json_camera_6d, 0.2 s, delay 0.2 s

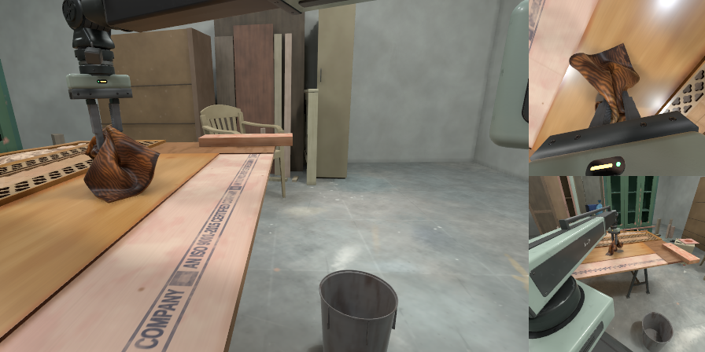R -341 -72 640, 2 96 27, -76 19 -62, 24. Camera 881, -2 -96 -27
{"arm": {"position": [-0.341, -0.072, 0.640], "rotation": [0.646, 0.194, -0.738, -0.763, 0.194, -0.617], "gripper": 0.024}}

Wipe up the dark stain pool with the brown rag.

{"arm": {"position": [-0.340, -0.025, 0.653], "rotation": [0.646, 0.194, -0.738, -0.763, 0.194, -0.617], "gripper": 0.016}}
